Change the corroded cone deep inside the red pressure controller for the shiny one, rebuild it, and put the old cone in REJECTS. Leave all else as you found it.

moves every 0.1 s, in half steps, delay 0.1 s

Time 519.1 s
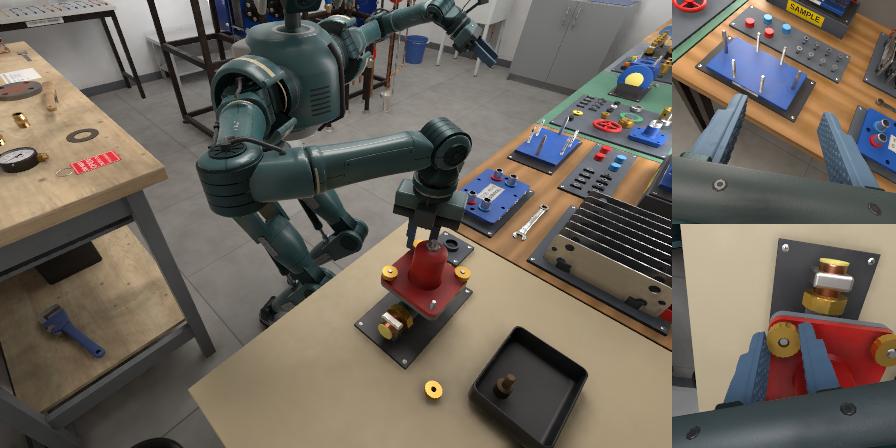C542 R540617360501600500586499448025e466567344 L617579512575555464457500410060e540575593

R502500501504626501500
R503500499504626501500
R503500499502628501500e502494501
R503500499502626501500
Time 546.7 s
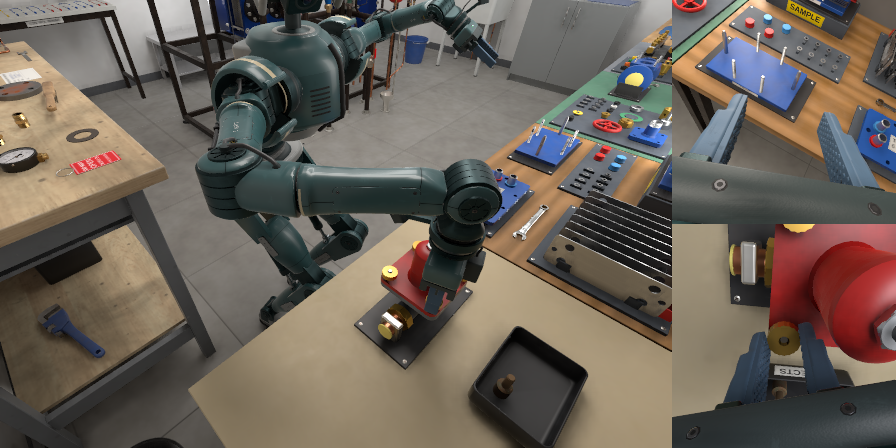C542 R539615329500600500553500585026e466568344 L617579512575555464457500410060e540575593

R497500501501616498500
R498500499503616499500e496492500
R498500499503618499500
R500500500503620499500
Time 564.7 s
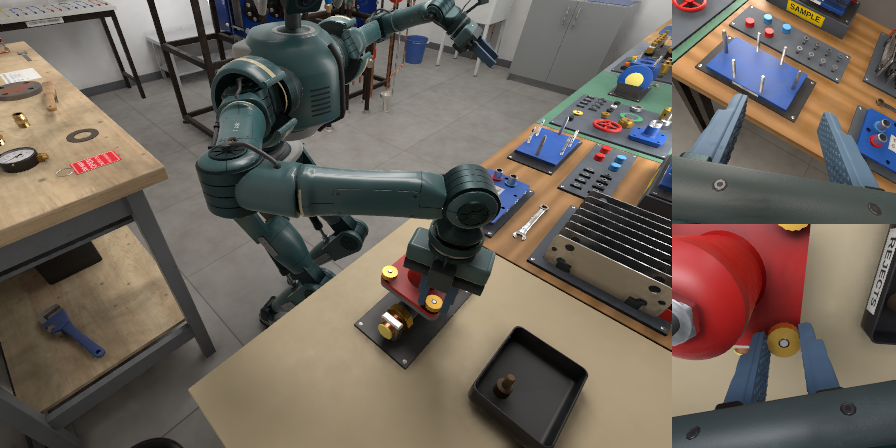C542 R539617329500600500581500441025e466567344 L617579512575555464457500410060e540575593

R500500500500624500500
R500500500500624500500
R500500500502626501500e502492501
R500500500503626499500
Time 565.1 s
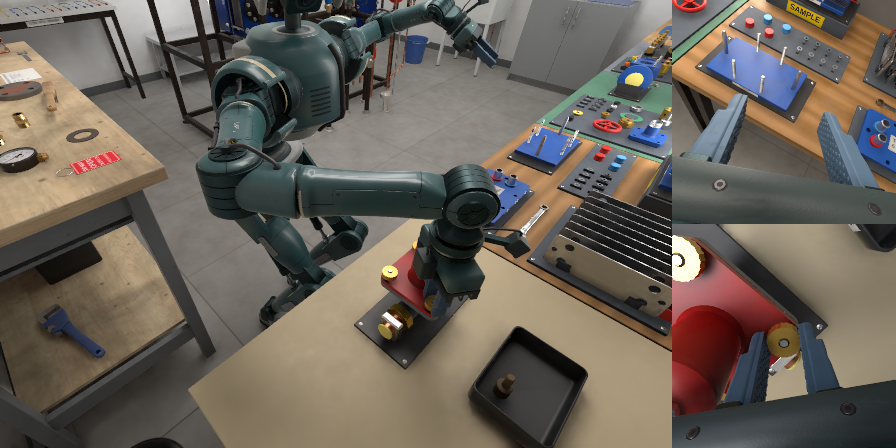C542 R539617329500600500505500400025e466568344 L617579512575555464457500410060e540575593

R500500500503624499500
R500500500502626501500
R500500500502626501500
R500500500503624499500
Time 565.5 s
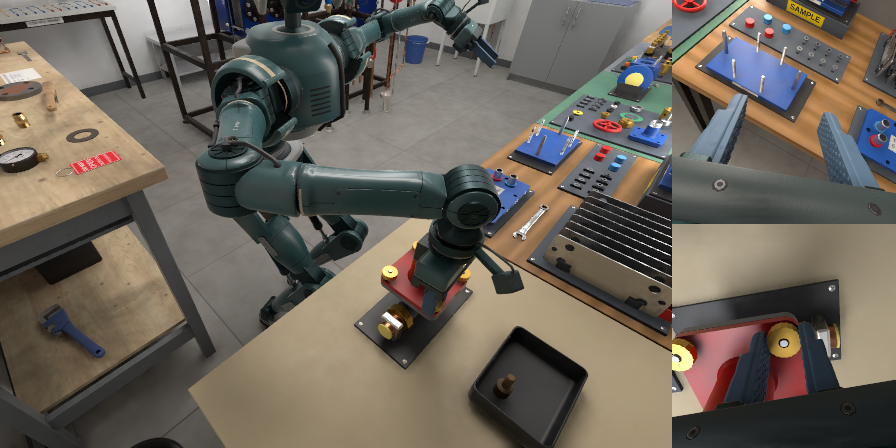C542 R539617329500600500425500434025e466567344 L617579512575555464457500410060e540575593

R500500500501626498500e500494500
R500500500501626498500
R502500501501624498500
R502500501503624499500
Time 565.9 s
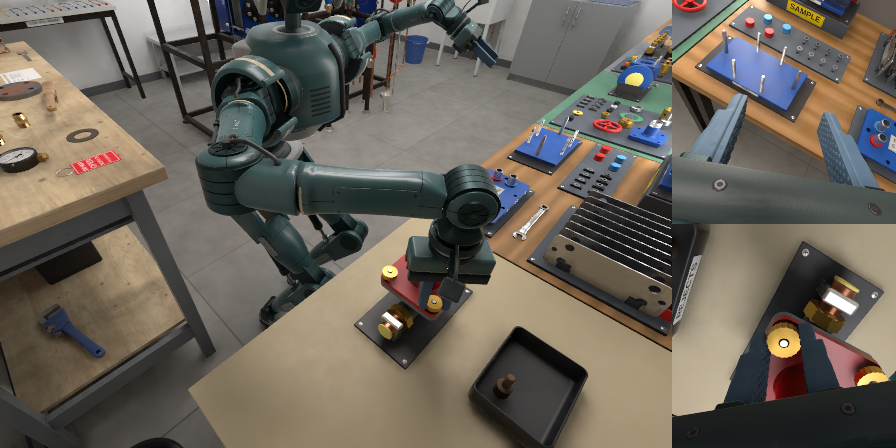C542 R539617329500600500402500518025e466566344 L617579512575555464457500410060e540575593

R500500500503626499500e500496500
R500500500501626498500
R500500500500626500500
R500500500500616500500
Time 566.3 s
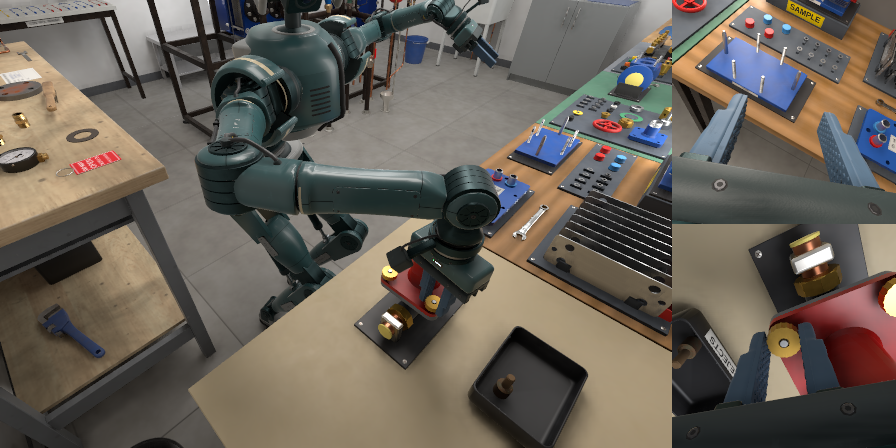C542 R539617329500600500453500589025e466566344 L617579512575555464457500410060e540575593

R500500500500574500500
R500500500500530500500
hold
hold
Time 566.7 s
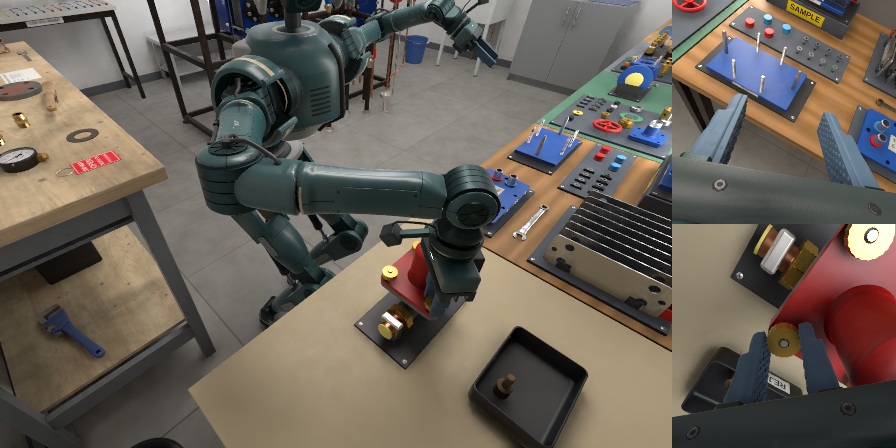C542 R539617329500600500496500600025e466566344 L617579512575555464457500410060e540575593

R502500501500500500510
R502500501500500500508
hold
hold
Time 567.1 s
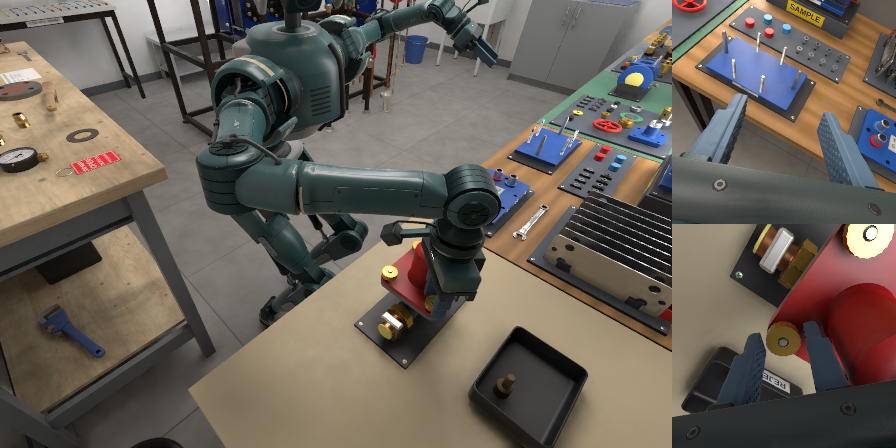C542 R539617329500600500497500600033e466566344 L617579512575555464457500410060e540575593

R498500499500490500500
R498500499500450500500e500496500
R500500500500406500500
R500500500500382500500
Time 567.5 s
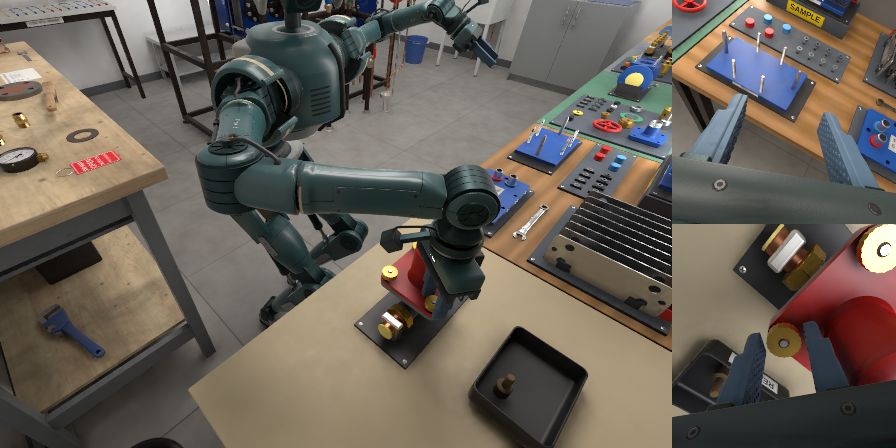C542 R539617329500600500473500596033e466566344 L617579512575555464457500410060e540575593

R500500500500378500500
R500500500498378499500
R500500500498378499500e500498500
R500500500498376499500
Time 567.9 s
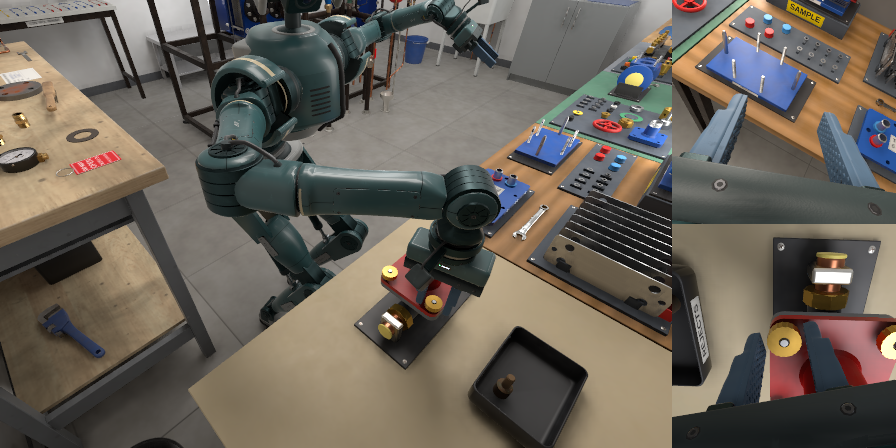C542 R539617329500600500409500542033e466567344 L617579512575555464457500410060e540575593

R501500498500378500500
R500500500500378500500
R500500500498378499500
R500500500498376499500e500498500
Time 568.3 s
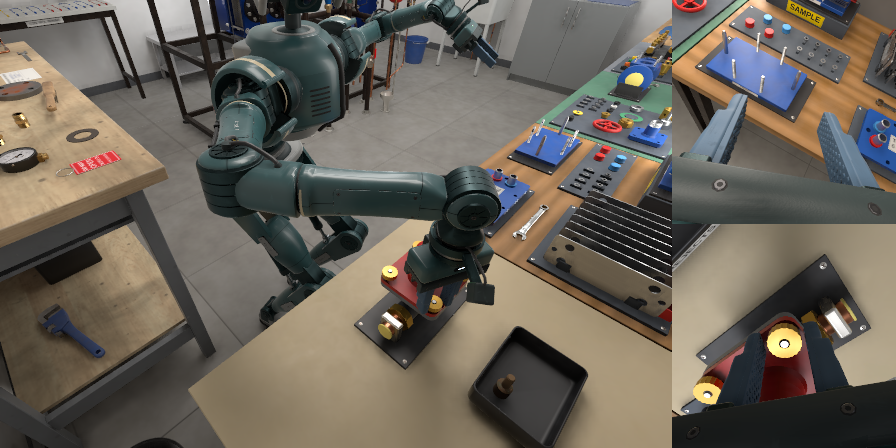C542 R539617329500600501410500456033e466567344 L617579512575555464457500410060e540575593

R500500500498378499500
R502500501498378499500
R500500500498378499500
R500500500499378502500
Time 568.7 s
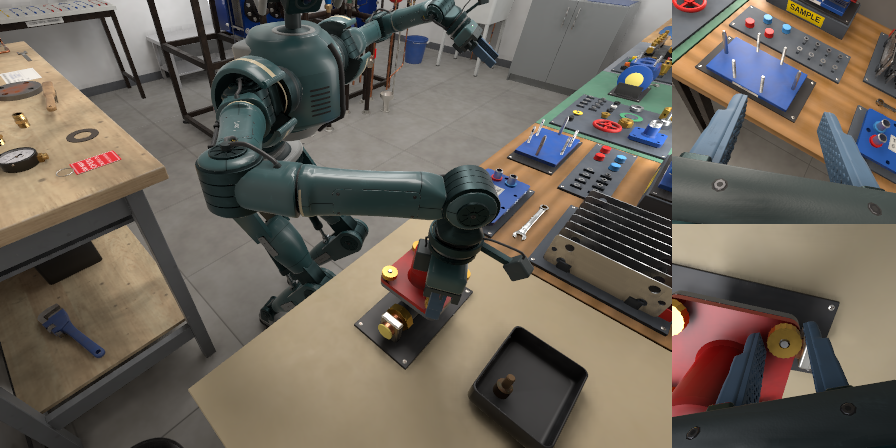C542 R539617329500600500476500403033e466567344 L617579512575555464457500410060e540575593

R500500500499376502500e502498501
R500502500500378500500
R500500500498378499500
R498500499498376499500
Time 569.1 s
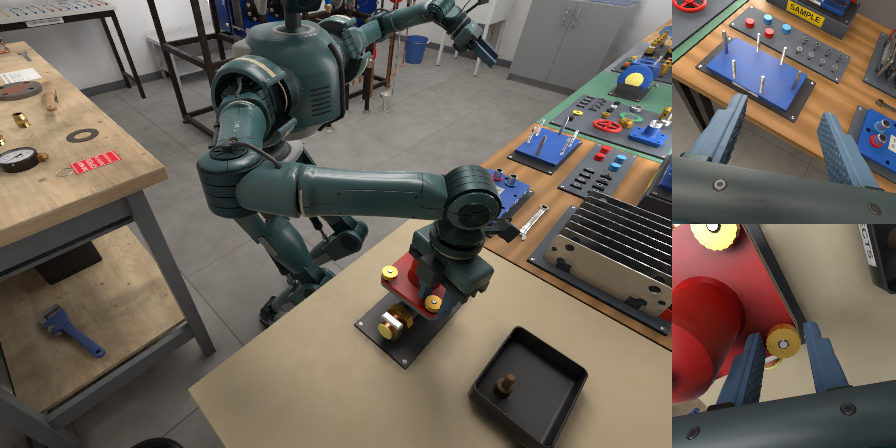C542 R539617329500600500560500420033e466567344 L617579512575555464457500410060e540575593

R500500500500378500500
R500500500500376500500e502494501
R500500500498376499500
R500498500498378499500
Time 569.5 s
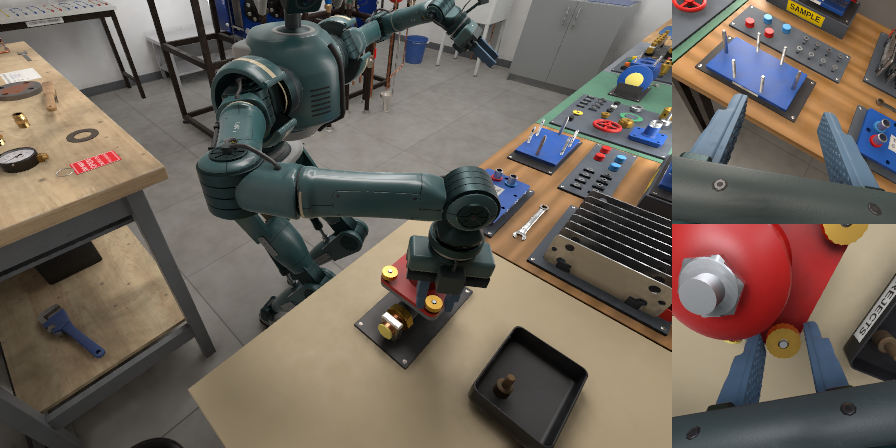C542 R539617329500600500600500496033e466568344 L617579512575555464457500410060e540575593

R500500500499386502467
R500502500499426502500
R500500500
hold
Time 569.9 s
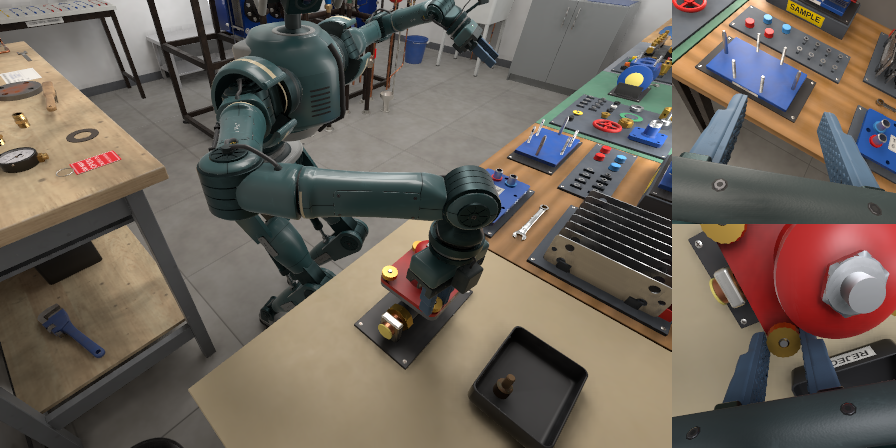C542 R539617329500600500582500557026e466568344 L617579512575555464457500410060e540575593

hold
hold
R500500500500548500500
R500500500501598498500
R500500500501620498500
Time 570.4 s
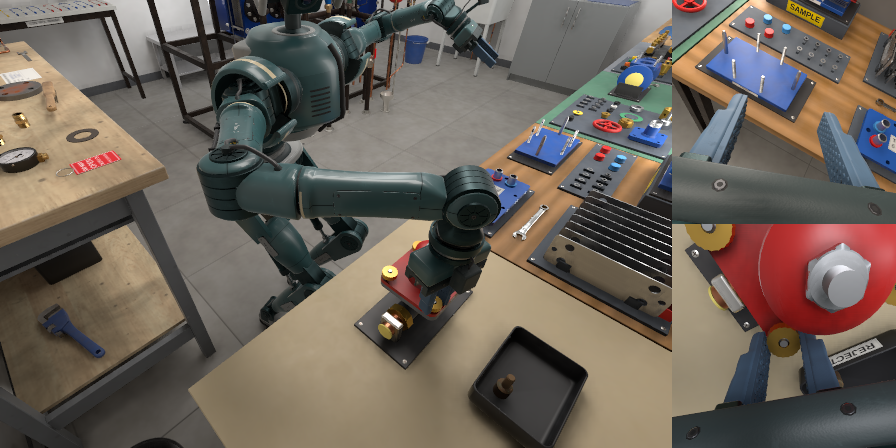C542 R539617329500600500593500538025e466568344 L617579512575555464457500410060e540575593

R500500500503622499500e500494500
R502500501503624499500
R502500501501624498500
R502500501500622500500
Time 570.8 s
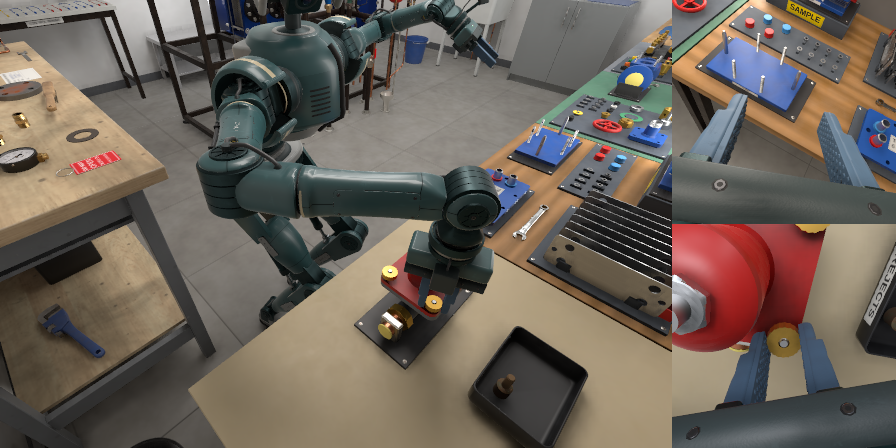C542 R539617329500600500588500452025e466568344 L617579512575555464457500410060e540575593

R502500501500622500500
R502500501501622498500
R502500501501624498500e500492500
R502500501501624498500
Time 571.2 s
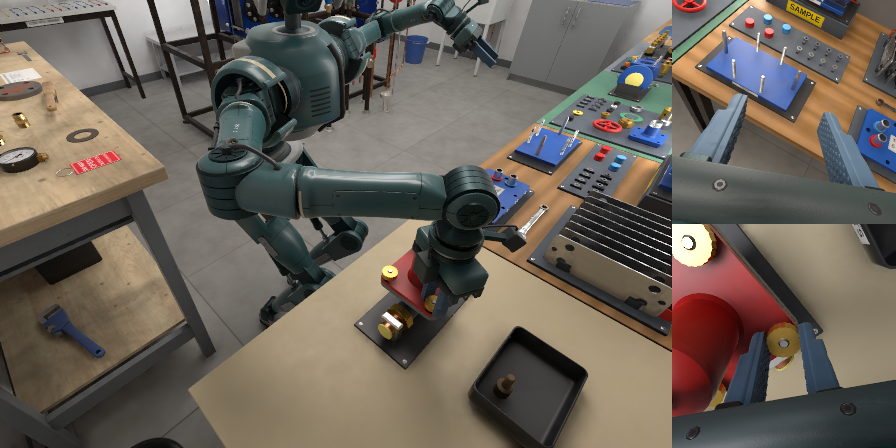C542 R539617329500600500520500402025e466568344 L617579512575555464457500410060e540575593

R502500501503622499500
R502500501503622499500
R502500501503622499500
R502500501503622499500
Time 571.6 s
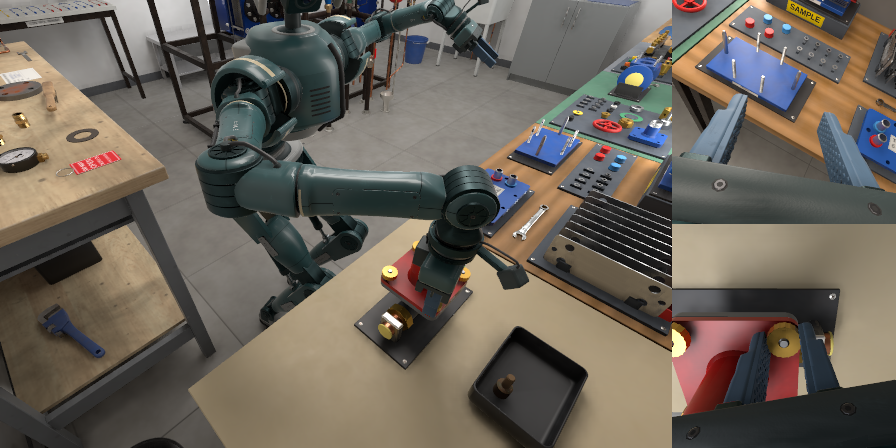C542 R539617329500600500437500422025e466567344 L617579512575555464457500410060e540575593

R502500501503624499500e502492501
R503500499503624499500
R501500498501622498500
R501500498501624498500
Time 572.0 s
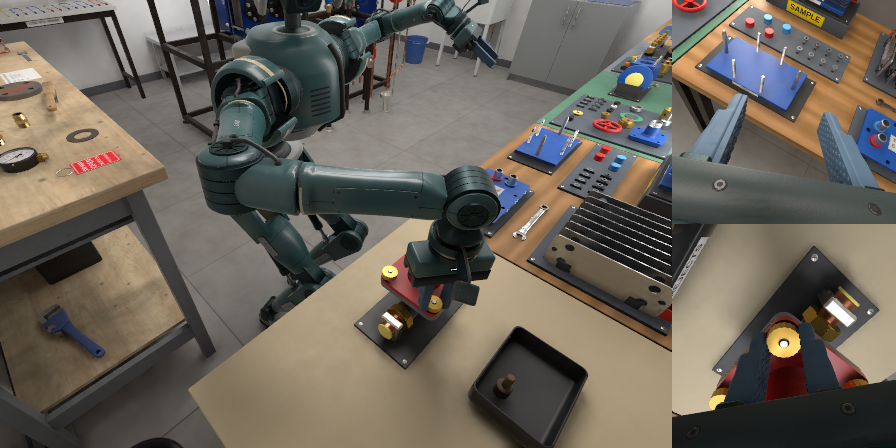C542 R539617329500600500400500499025e466566344 L617579513575555464457500410060e540575593

R500500500501622498500
R500500500501622498500
R500500500500622500500
R500500500501624498500e500492500
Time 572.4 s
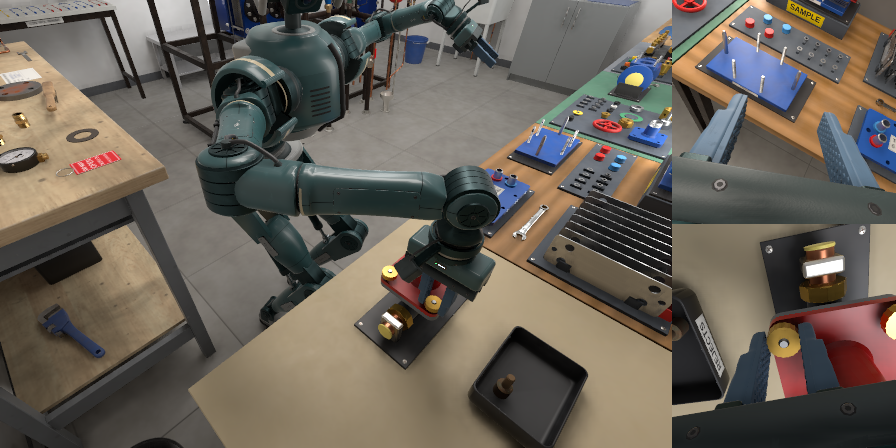C542 R539617329500600500435500576025e466567344 L617579512575555464457500410060e540575593

R500500500501616498500
R500500500502574501500
R500500500502530501500
hold
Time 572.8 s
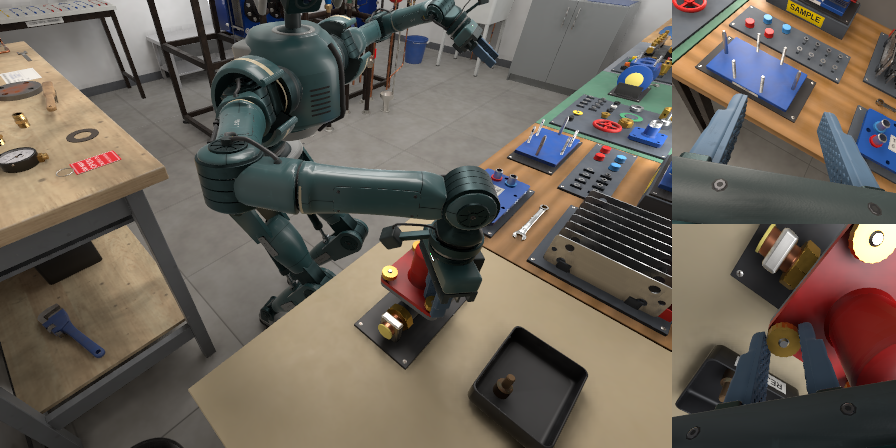C542 R539617329500600500494500600025e466566344 L617579512575555464457500410060e540575593

hold
R500500500500504500510
R500500500500504500508
hold
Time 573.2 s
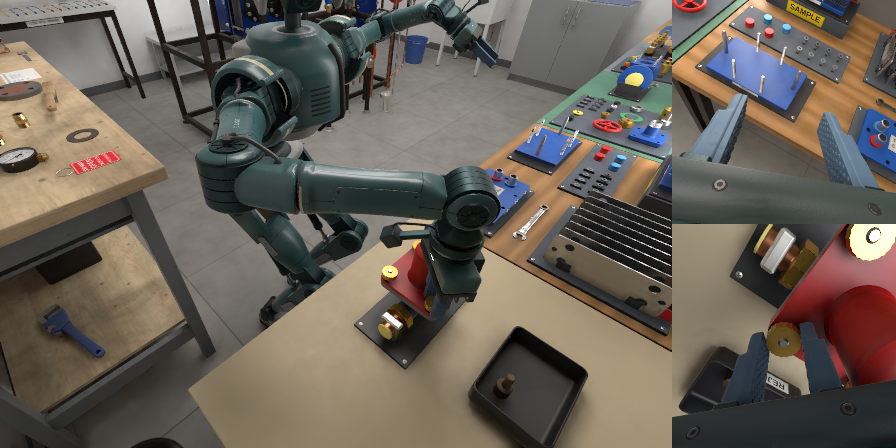C542 R539617329500600500495500600032e466566344 L617579512575555464457500410060e540575593

hold
R500496500
R500474500
R500448500500498500500
R499420502500490500500
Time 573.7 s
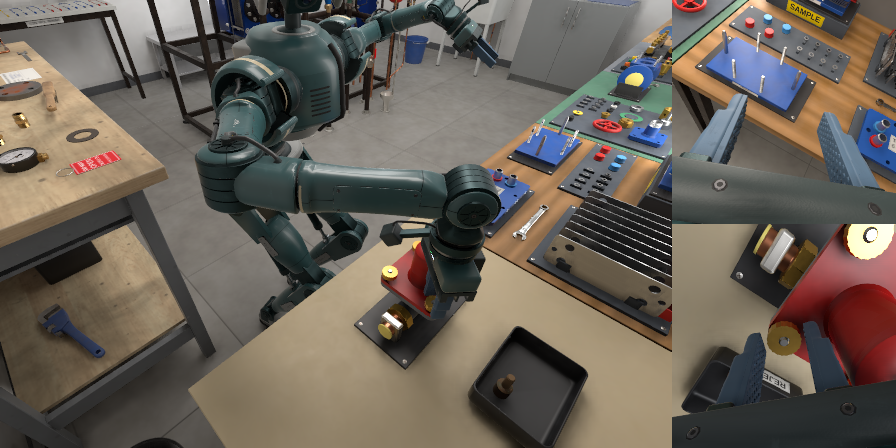C542 R539615329500600500496500600033e466565344 L617579512575555464457500410060e540575593

R496404505500478500540
R484400517500468500540
R472408532500460500540
R457420548500456500540
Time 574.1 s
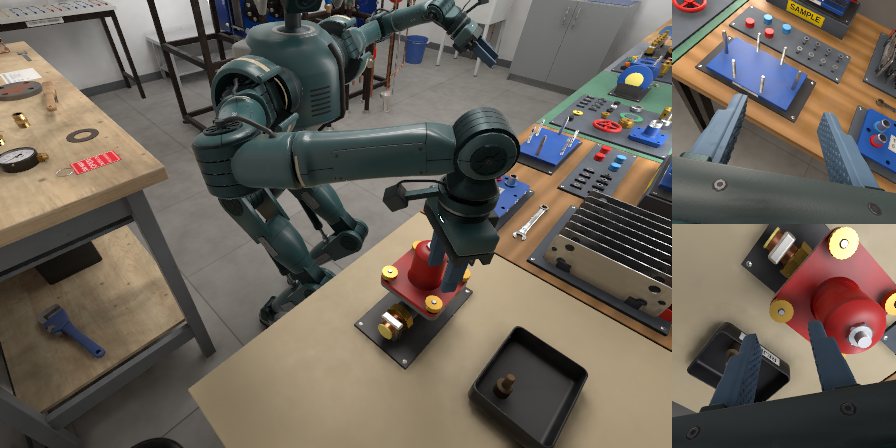C542 R538597331500600500482500598045e466559345 L617579512575555464457500410060e540575593

R451438554499456502540
R459476544499462502540
R474514528500468500538
R487522512502482501500
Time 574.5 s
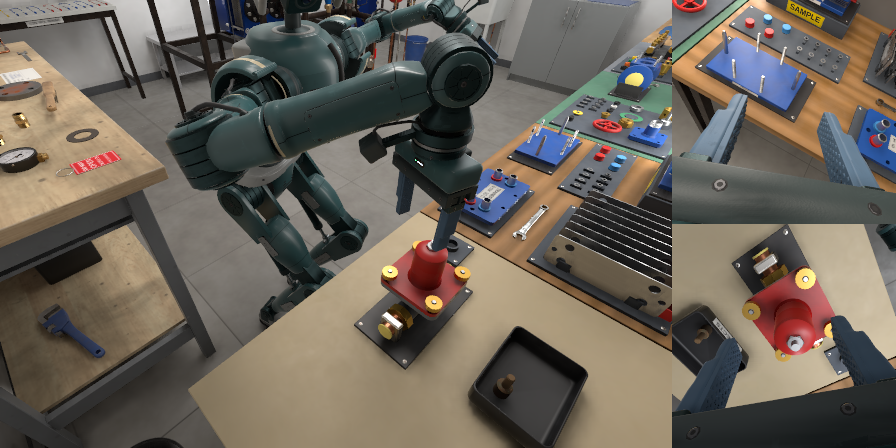C542 R529584340500600500454501589081e459557345 L617579513575555464457500410060e540575593

R496510505
hold
R502502501500500500500
hold
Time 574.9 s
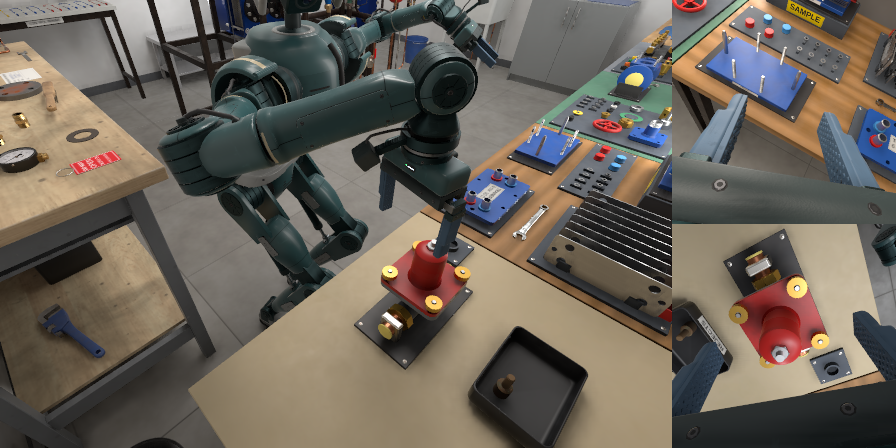C542 R527587342500600500447500585110e457559345 L617579512575555464457500410060e540575593

hold
hold
hold
hold
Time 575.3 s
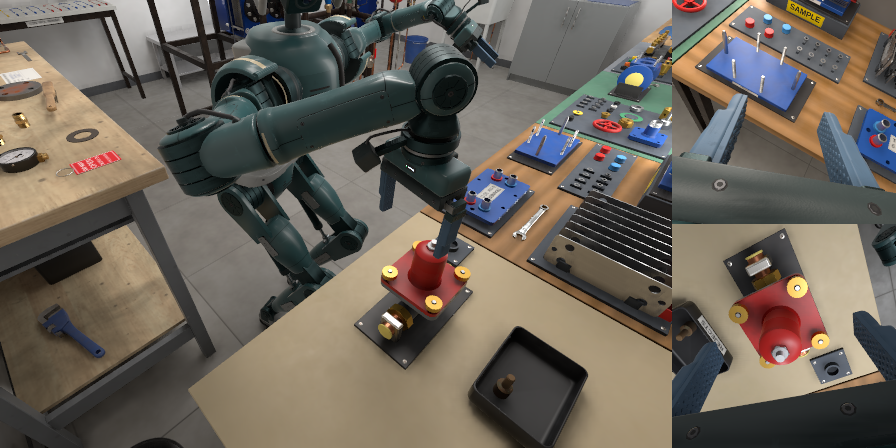C542 R527587342500600500447500585110e457559345 L617579512575555464457500410060e540575593

hold
hold
hold
hold
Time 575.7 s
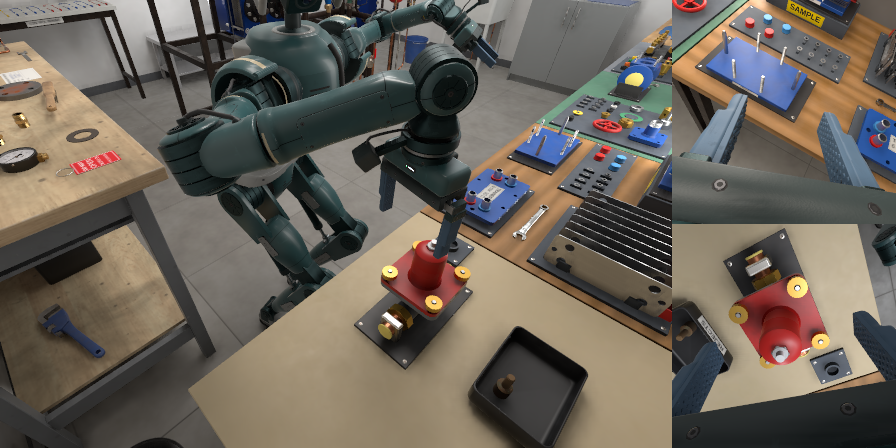C542 R527587342500600500447500585110e457559345 L617579512575555464457500410060e540575593

done
